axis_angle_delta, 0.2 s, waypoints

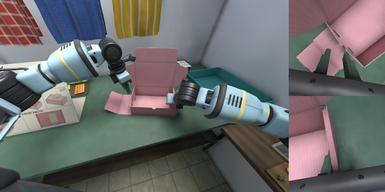R 617 -106 808, 56 3 -83, 7 -100 1, 9. L 601 152 892, 14 -13 -98, -76 -65 -2, 29. Base. Head 7 44. Camera 223 11 1221, 71 9 -69, 13 -99 0

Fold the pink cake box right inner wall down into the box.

right position: 0.6 -3.0 -0.3; rotation: 0.02 -0.16 -0.99 3.0; gripper: 0.7
left position: 0.4 1.5 -0.5; rotation: -0.19 -0.15 0.97 11.9; gripper: 2.2
base: 0.0 0.1 0.0
head: -0.2 -0.5
